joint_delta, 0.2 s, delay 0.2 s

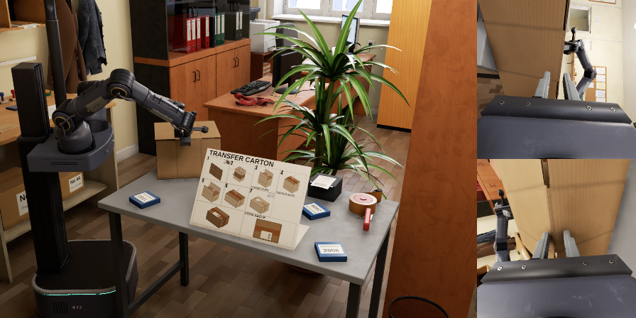R joints 18 51 19 83 18 57 -22, 527 -81 180, -9 77 -63, 7 -63 -77, 26. L joints 71 81 66 77 -2 75 -19, 490 245 171, 11 -99 0, 0 0 100, 24. Torso joints 562. Base. Camera 652 -2179 932, 6 93 -37, 100 -5 2

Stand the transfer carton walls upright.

R617576558429565626403499 L469556473516477429471500 B500500500
